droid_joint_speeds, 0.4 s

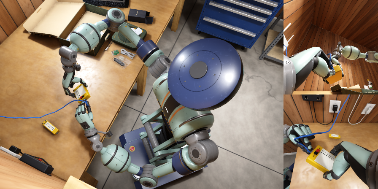R joints 126 65 -115 104 -67 73 -152, 482 -287 150, -42 20 -88, 89 25 -37, 60, tips 15 9 124, 24 84 126, 6 84 125, -10 43 56. L joints 36 1 -41 92 123 -33 -50, 470 -199 169, -21 -97 -12, -42 20 -88, 1, tips 16 -35 124, 16 -58 125, 7 -45 63, -10 -43 55. Torso joints 335. Camera 406 316 1142, -20 -42 -88, -94 35 4

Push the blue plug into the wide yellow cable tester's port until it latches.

[0.00, 0.00, 0.00, 0.00, 0.00, 0.00, 0.00, 0.53, 0.000, 0.000, 0.000, 0.000, 0.000, 0.000, 0.000, 0.000, 0.000, 0.000, 0.000, 0.000, 0.00, 0.00, 0.00, 0.00, 0.00, 0.00, 0.00, 0.87, -0.002, 0.025, 0.000, -0.003, -0.026, 0.000, 0.000, 0.001, 0.009, 0.000, 0.003, 0.010, 0.000]
